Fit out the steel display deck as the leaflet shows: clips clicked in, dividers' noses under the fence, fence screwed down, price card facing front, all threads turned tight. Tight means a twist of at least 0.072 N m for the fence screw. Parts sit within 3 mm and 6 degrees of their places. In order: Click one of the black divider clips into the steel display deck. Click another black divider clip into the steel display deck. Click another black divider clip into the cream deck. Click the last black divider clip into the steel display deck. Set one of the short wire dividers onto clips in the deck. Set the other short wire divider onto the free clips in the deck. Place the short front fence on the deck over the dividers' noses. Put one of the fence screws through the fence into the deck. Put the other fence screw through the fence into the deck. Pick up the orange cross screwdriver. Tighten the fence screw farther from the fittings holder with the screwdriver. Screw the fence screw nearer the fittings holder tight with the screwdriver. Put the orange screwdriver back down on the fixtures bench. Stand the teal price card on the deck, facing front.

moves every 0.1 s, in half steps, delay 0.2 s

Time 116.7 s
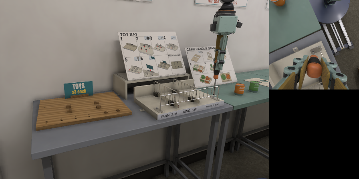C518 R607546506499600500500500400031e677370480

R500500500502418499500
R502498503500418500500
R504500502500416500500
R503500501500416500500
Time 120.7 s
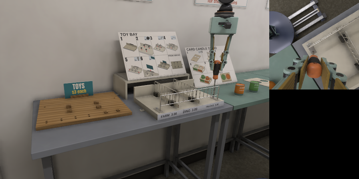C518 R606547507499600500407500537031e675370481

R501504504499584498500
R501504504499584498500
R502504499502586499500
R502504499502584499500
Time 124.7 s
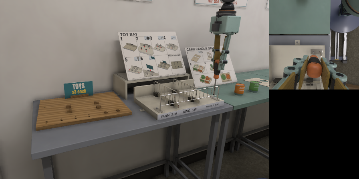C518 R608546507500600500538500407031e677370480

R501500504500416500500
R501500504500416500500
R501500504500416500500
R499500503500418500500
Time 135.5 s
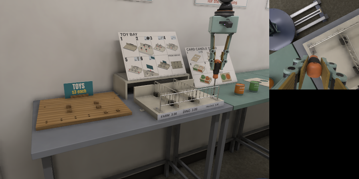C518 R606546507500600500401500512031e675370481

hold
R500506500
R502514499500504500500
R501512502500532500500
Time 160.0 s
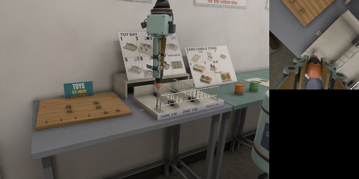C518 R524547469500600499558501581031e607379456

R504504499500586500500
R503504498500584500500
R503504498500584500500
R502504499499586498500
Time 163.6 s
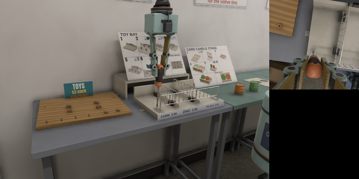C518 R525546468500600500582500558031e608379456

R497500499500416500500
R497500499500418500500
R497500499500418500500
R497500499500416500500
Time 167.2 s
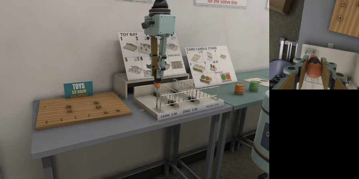C518 R524547468500600500467500594031e606379456

R504504502500584500500
R503504498502584499500
R503504498502584499500
R501504502499584498500
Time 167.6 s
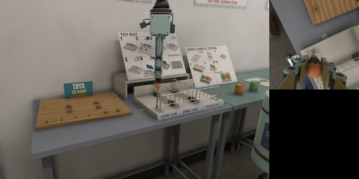C518 R524547468500600500520501598031e607379456

R501504502499584498500
R503504498500584500500
R504504499500586500500
R503504498500586500500
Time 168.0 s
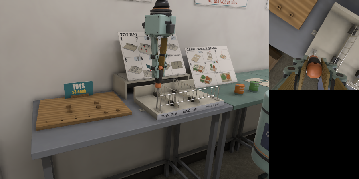C518 R525547468500600499573500569031e607379456

R499504498499584498500
R502504496500584500500
R502504496500584500500
R502504499498584501500
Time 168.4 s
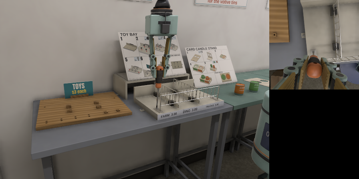C518 R525547468500600500600500507031e607379456

R498504497499584498500
R501504497500584500500
R499504496500584500500
R498504497500584500500
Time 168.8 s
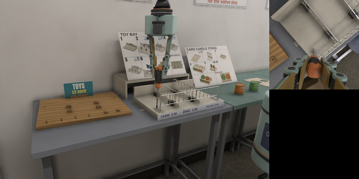C518 R525547467501600500586500449031e607379456

R498504497500584500500
R499504496501586502500
R502504499499586503500
R498504501498566501500
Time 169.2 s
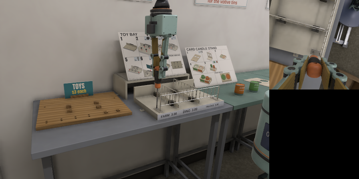C518 R525547467501600500541500409031e607379455

R497504499500534500500
hold
hold
hold
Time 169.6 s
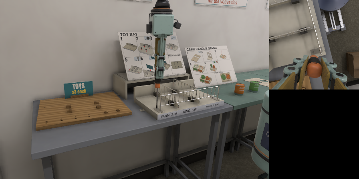C518 R525548467500600499504499400031e607379455

R501496502
R501490502498494501500
R501490502500466500500
R502494503498436501500
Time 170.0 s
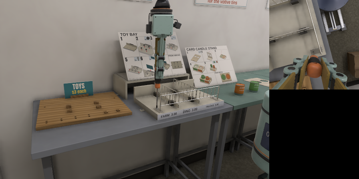C518 R525547466500600500504500400031e607379455

R501498502500420500500
R502498503500416500500
R499500503500416500500
R501500504500418500500
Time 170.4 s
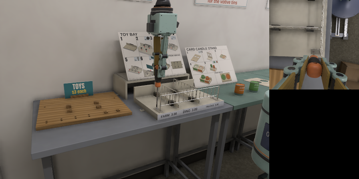C518 R525546467500600500548500412031e609378455

R499500503500418500500
R499500503500418500500
R498500504500416500500
R499500503500416500500
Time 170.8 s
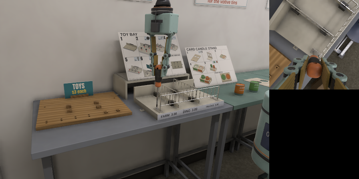C518 R525546468500600500589500455031e608379456

R497500502500416500500
R498500501501418502500
R497498502500418500500
R498498501500416500500
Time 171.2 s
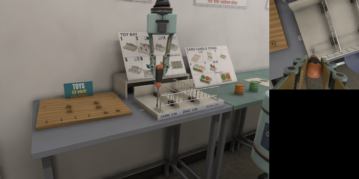C518 R525546468500600500599500515031e608379456

R497500502500416500500
R497502499500416500500
R499500498501418502500
R497500499500418500500
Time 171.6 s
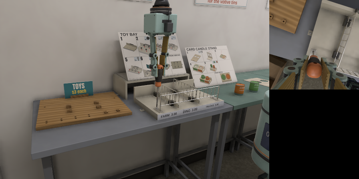C518 R524546468500600500578500563031e608379456

R497498499500418500500
R497500499500416500500
R499500498500416500500
R496500498500416500500
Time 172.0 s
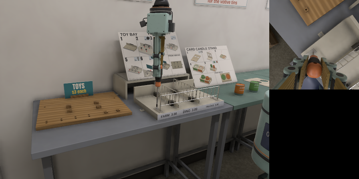C518 R524546468500600500521500598031e607379456

R498500497500418500500
R498500497500416500500
R499500498500416500500
R499500498500418500500
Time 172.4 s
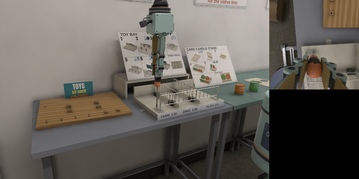C518 R523546468500600500468500595031e607379456

R499500496500418500500
R501498494500416500500
R501498497500416500500
R503500501498418501500
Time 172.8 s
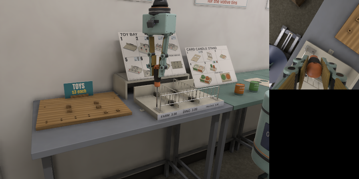C518 R523546467500600500419500559031e607379455

R503500501498418501500
R501500497500434500500
R502498499500466500500
hold
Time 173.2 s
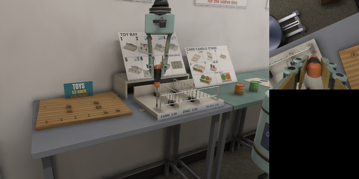C518 R524546467500600499400500503031e607379455

R501500502
hold
hold
hold
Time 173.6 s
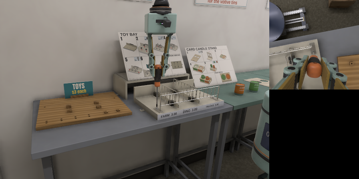C518 R524546467500600499401500488031e607379455

R503498501
hold
R501500502500498500500
R500500500
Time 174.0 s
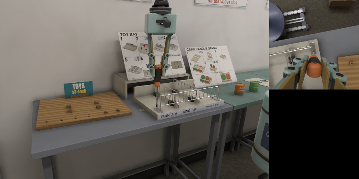C518 R524546467500600499401500488031e607379455

hold
R500500500
R497508499
R499514498500506500500
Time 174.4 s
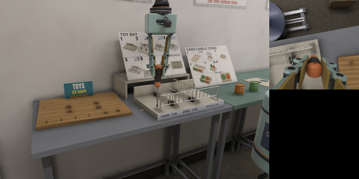C518 R524546467500600500401500487031e608379455

R499510498500534500500
R501504502500564500500
R501504502500580500500
R501504502500584500500
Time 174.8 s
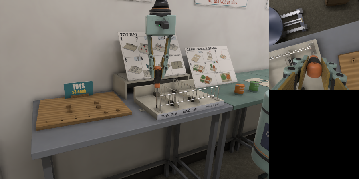C518 R524548467500600500400500503031e606379455

R500504500502586499500
R499504503499584498500
R499504503499584498500
R502504506497584499500
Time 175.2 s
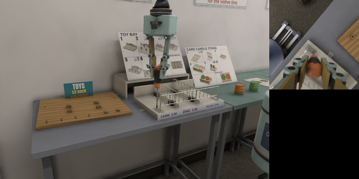C518 R524548467500600501424499565031e606379455

R503504501500584500500
R504504502500584500500
R501504502499584498500
R501504502499584498500
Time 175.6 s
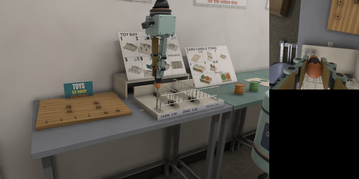C518 R524548468499600500474500597031e607379456

R503504501499584498500
R506504498500584500500
R504504499500584500500
R502504499499584498500
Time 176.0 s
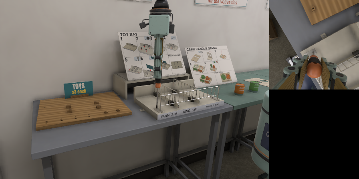C518 R524548468499600500534500594031e607379456

R502504499499584498500
R505504497500584500500
R503504501497584499500
R502504499497584499500
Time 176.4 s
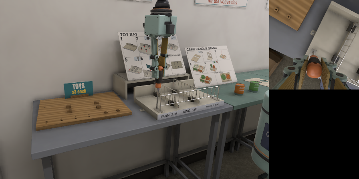C518 R525548468499600501577500564031e607379456

R502504499497586499500
R504504495500586500500
R501504497499584498500
R501504497497584499500
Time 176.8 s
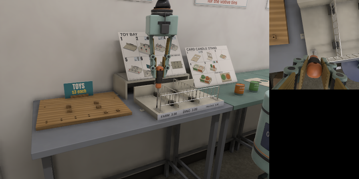C518 R525548468500600501600500501031e608379455

R502504496498584501500
R503504498498584501500
R502504496498584501500
R499504498497584499500
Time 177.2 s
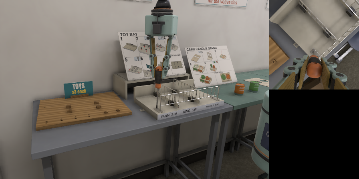C518 R526548467500600501583501444031e608379455

R498504497499584498500
R496504498499584498500
R499504498498584501500
R500504500498566501500
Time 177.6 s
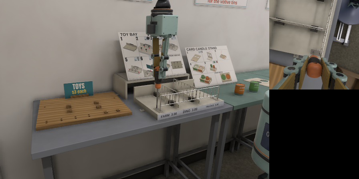C518 R525548467501600501543500410031e607379455

R500504500498534501500
hold
hold
hold
